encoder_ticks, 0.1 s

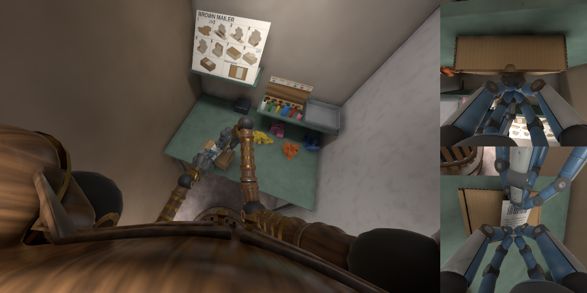R joints -63 17 49 98 13 -101 -11, 579 92 123, 1 44 -90, 88 43 22, 12, tips 0 -16 179, 16 0 179, 0 16 179, -16 0 179. L joints -15 -34 3 120 14 -25 -59, 511 137 114, 84 -27 -47, -10 77 -62, 4, tips 0 12 178, 10 0 179, -1 -12 178, -12 0 177. Torso joints 530. Base. Head 10 60. Camera 99 14 958, 49 9 -87, 18 -98 0
1334,2237,2605,3159,2191,897,1922,12,0,-16,179,16,0,179,0,16,179,-16,0,179,1877,1660,2083,3419,2202,1766,1382,4,0,12,178,10,0,179,-1,-12,178,-12,0,177,530,0,0,2048,2165,2732

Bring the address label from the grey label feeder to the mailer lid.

1323,2245,2606,3124,2182,934,1921,12,0,-15,178,16,0,178,0,15,178,-15,0,178,1870,1658,2085,3397,2206,1789,1379,0,0,7,176,2,1,174,-1,-6,174,-5,0,174,531,0,0,2048,2164,2731
